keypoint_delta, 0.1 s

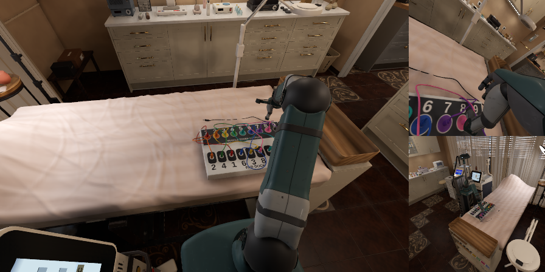R 339 654 726, -4 100 1, 37 0 93, 35, tips 15 12 111, 15 82 112, 7 44 74. Base. Head -12 49. Camera 798, 0 75 66, 100 0 0

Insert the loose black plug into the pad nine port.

R449500513496499497494499508t500499500i500500500m500501501 B500500500
